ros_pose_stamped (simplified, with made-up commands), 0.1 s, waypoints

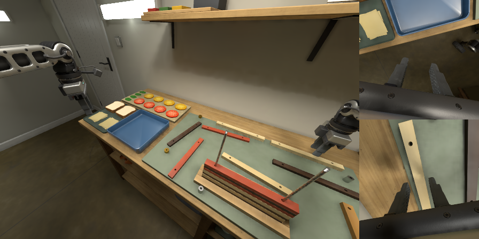R 462 -599 75, 0 0 -100, -83 56 0, 38. L 549 381 230, 0 0 -100, -87 -49 0, 43. Base. Head 0 38. Camera 126 0 502, 79 0 -61, 0 -100 0
right_pose: {position: {x: 0.4621, y: -0.5991, z: 0.0748}, orientation: {x: 0.470, y: -0.883, z: -0.001, w: 0.001}}
right_gripper: {position: 0.0378}
left_pose: {position: {x: 0.5495, y: 0.3812, z: 0.2299}, orientation: {x: -0.864, y: 0.504, z: -0.002, w: 0.001}}
left_gripper: {position: 0.0429}
base: {forward: 0.0000, left: 0.0000, turn_left: 0.000}
head: {pan: 0.001, tilt: 0.658}

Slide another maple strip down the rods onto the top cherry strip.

right_pose: {position: {x: 0.4621, y: -0.5991, z: 0.0458}, orientation: {x: 0.470, y: -0.883, z: 0.000, w: 0.000}}
left_pose: {position: {x: 0.5496, y: 0.3813, z: 0.2299}, orientation: {x: -0.864, y: 0.504, z: -0.002, w: 0.001}}
head: {pan: -0.005, tilt: 0.660}
